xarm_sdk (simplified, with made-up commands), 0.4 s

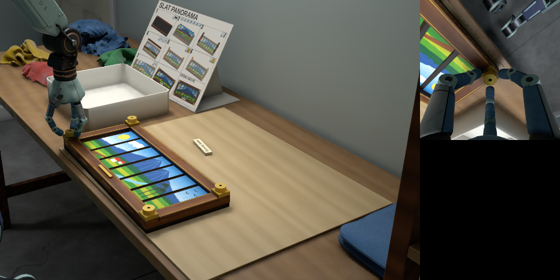R 281 85 868, 0 1 -100, -34 94 1, 35, tips 0 -26 147, 22 13 146, -22 13 146. Base. Camera -250 -1373 1561, 51 75 -43, 83 -55 2
arm.set_servo_cartesian([280.6, 84.9, 868.2, 179.6, 0.3, -160.4])
arm.set_gripper_position(208)
arm.move_thumb(0.0, -25.5, 146.5)
arm.move_index(21.8, 12.9, 146.2)
arm.move_middle(-21.7, 12.9, 146.4)
base.move(0.0, 0.0, 0.0)

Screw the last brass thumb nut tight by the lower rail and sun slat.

arm.set_servo_cartesian([280.6, 84.8, 868.3, 180.0, 0.4, -104.9])
arm.set_gripper_position(180)
arm.move_thumb(0.0, -20.5, 146.5)
arm.move_index(18.8, 10.9, 146.2)
arm.move_middle(-17.8, 10.9, 146.4)
